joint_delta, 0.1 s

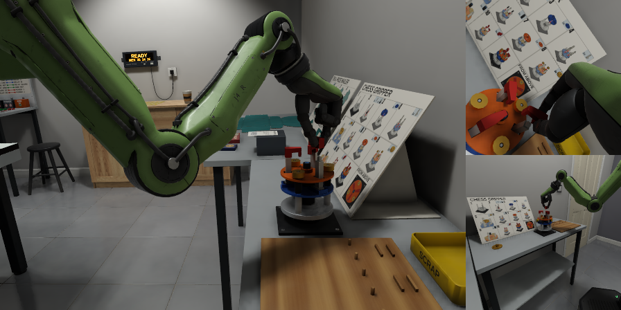R joints 24 13 110 -98 7, 559 -262 196, -3 -13 -99, 98 -20 0, 1, tips 15 35 124, 17 57 125, 6 45 63, -10 42 56. Torso joints 765. Base. Camera 55 -676 352, 56 78 -27, 81 -59 -5

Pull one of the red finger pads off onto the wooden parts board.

R475513524495524499t504524490i504477489m500500500r500501500 B500500500
